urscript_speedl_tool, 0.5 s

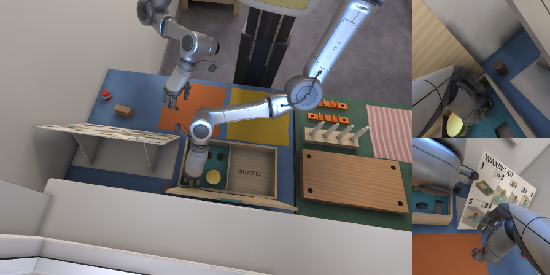R -97 781 511, 0 100 0, -68 -1 -73, 41, tips 14 23 134, 25 80 135, 7 80 135, -11 81 131. L -47 879 249, 2 100 2, 23 -2 97, 24, tips 15 -29 134, 26 -68 135, 6 -69 134, -11 -64 131. Base. Camera 926, 0 91 42, 100 -1 0

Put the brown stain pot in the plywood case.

speedl(in_tool([0.000, 0.000, 0.000, 0.00, 0.00, 0.00]), a=5) # right
rq_move(148) # right
set_thumb([0.001, -0.004, 0.001]) # right
set_index([0.000, 0.002, 0.001]) # right
set_middle([0.000, 0.000, 0.000]) # right
set_ring([0.000, 0.000, 0.000]) # right
speedl(in_tool([-0.048, 0.033, -0.116, 0.00, 0.00, -0.02]), a=5) # left
rq_move(188) # left
set_thumb([0.000, -0.001, 0.002]) # left
set_index([-0.002, -0.002, 0.001]) # left
set_middle([0.000, 0.003, 0.001]) # left
set_ring([0.000, -0.010, 0.000]) # left
set_base([0.000, 0.000, 0.000])
